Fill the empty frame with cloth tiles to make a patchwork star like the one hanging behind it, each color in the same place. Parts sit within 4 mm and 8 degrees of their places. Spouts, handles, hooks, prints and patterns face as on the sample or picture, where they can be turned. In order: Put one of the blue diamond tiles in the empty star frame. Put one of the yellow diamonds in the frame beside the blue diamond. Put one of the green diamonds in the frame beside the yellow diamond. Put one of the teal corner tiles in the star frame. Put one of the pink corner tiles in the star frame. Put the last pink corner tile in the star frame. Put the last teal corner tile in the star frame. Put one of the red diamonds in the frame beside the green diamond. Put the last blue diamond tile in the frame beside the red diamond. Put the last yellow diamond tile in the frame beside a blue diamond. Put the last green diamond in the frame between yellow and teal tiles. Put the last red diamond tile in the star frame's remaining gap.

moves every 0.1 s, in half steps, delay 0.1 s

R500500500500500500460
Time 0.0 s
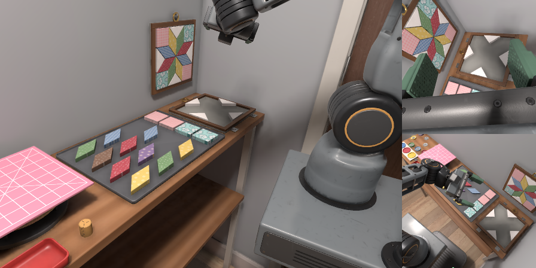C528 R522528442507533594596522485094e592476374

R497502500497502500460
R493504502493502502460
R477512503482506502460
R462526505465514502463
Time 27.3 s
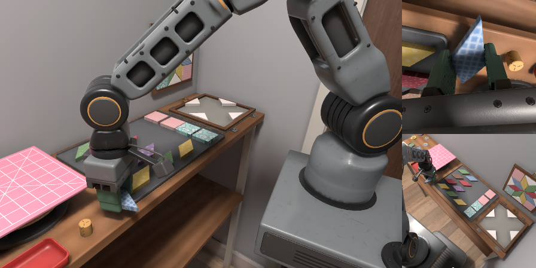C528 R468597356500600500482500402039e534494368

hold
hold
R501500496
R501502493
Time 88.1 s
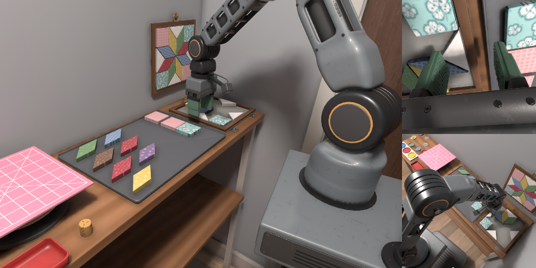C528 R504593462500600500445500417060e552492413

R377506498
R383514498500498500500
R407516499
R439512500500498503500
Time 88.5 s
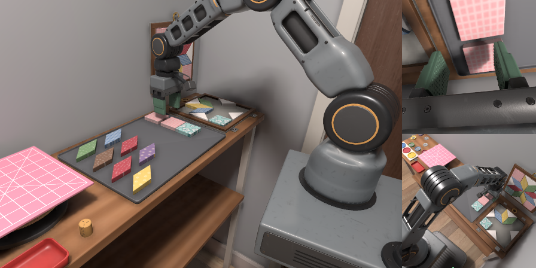C528 R479595462501600500446500416060e538502415

R472508501
R490504499
R497500500
hold
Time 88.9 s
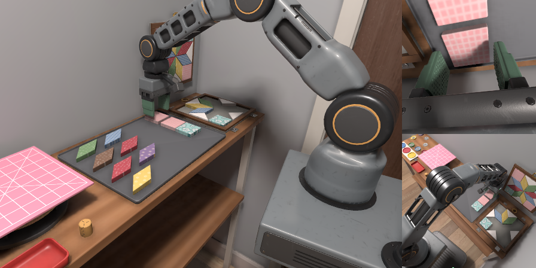C528 R473596461500600500447500415060e533508416

R501500501
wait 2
R499506501
R497514503
R496522504
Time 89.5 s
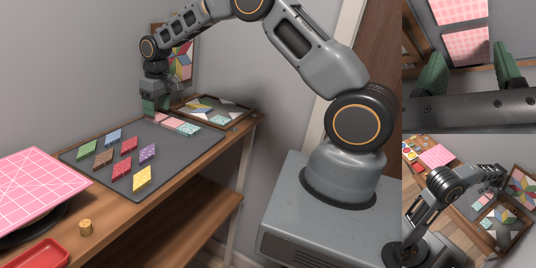C528 R473596462500600500447500415060e533508416

R497526503
R497522500
R499514499
R500506500
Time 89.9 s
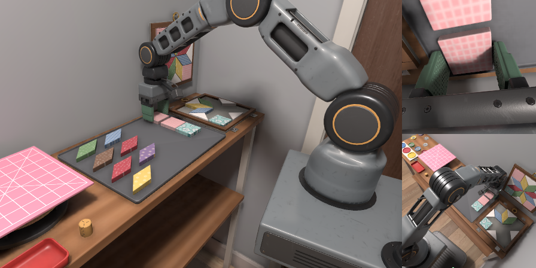C528 R472601462500600500447500415060e532511417

hold
hold
hold
R500500500500498500496
hold
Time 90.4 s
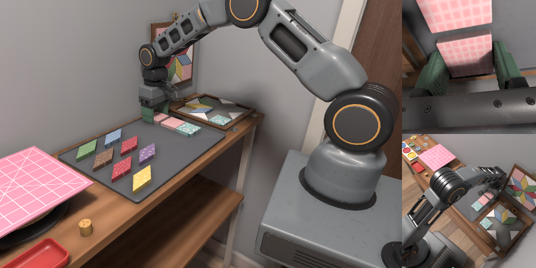C528 R472602462500600500447500415060e531511417

hold
hold
hold
hold
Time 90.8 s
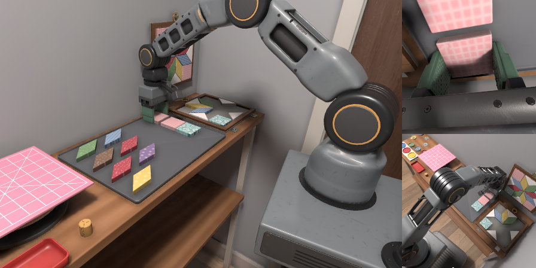C528 R472602462500600500447500415056e531511417

R500494500
R500490500
R500488500
R500490500
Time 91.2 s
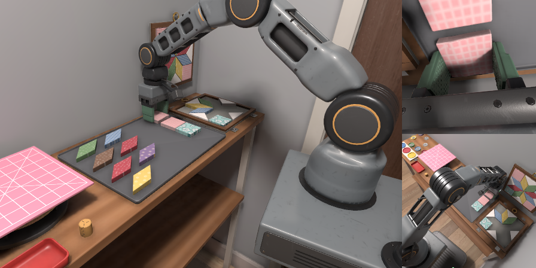C528 R472601462500600500447500415056e532511417

R500494500
hold
hold
R500496500
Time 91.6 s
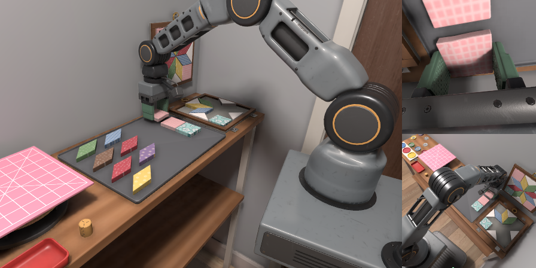C528 R472600462500600500447500415056e532510417

R500490500
R500484500
R500480500
R504478501
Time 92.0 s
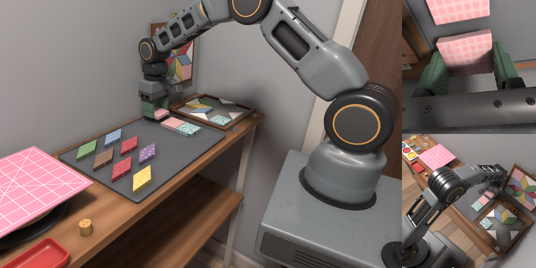C528 R472597462500600500447500415056e532509416

R511478505
R529482514500502500500
R546486519
R564490526
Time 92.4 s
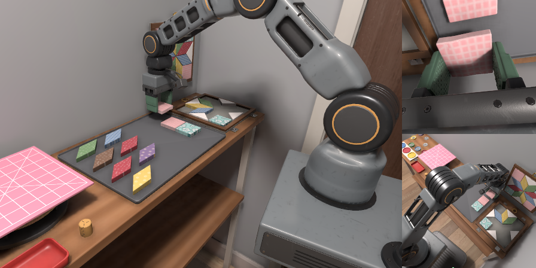C528 R477593464500600500447500415056e535506416

R580496532
R590500536
R594500538
R594498538500502500500
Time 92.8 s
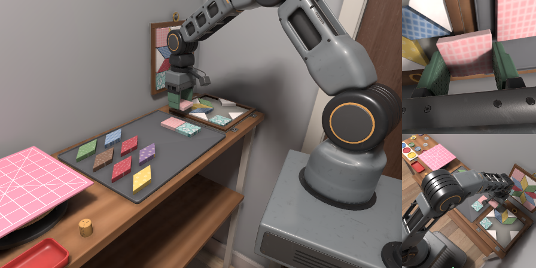C528 R494592471499600500447500415056e543500418

R594500538
R594500538
R596500539
R594500538499502499500
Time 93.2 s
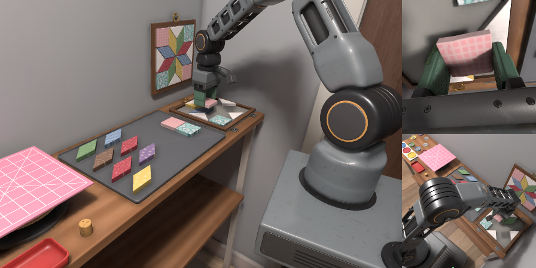C528 R514592480499600500446500416056e553496420

R593502539
R587504536
R580504532
R564502526501502499500
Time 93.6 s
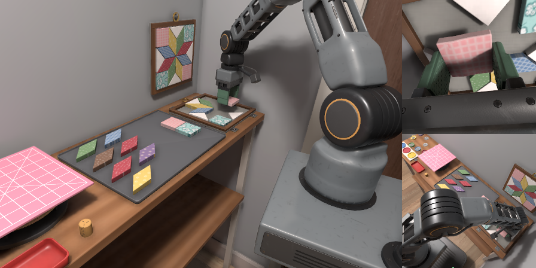C528 R534593488500600499445499416056e562495424

R547502520
R527502512
R513502507500500500500
hold
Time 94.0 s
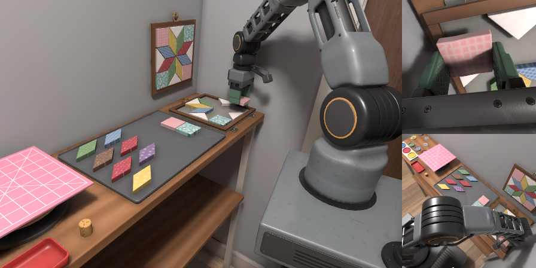C528 R543593491500600500445500417056e566495426

R500500500
hold
hold
R501506499
R503512497
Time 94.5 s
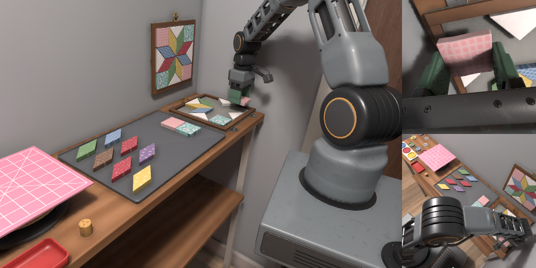C528 R543593491500600500445500417056e566495426

R503518497
R501522499
R501524499
R500520500
